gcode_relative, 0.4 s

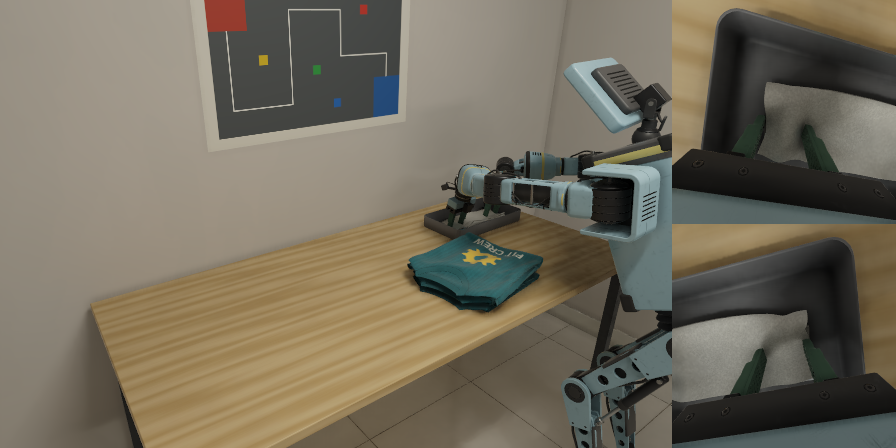R 693 -118 28, 21 0 -98, 0 -100 0, 52. L 695 97 26, 21 -1 -98, -1 -100 1, 52. Base. Camera -503 1503 779, 76 -52 -39, -57 -82 -2

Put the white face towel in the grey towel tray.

T1 G91 G1 X0.2 Y-3.2 Z-0.5 A0.1 B-0.2 C0.0 S56.5
T2 G91 G1 X-0.6 Y2.8 Z-1.3 A0.3 B0.0 C0.0 S55.8
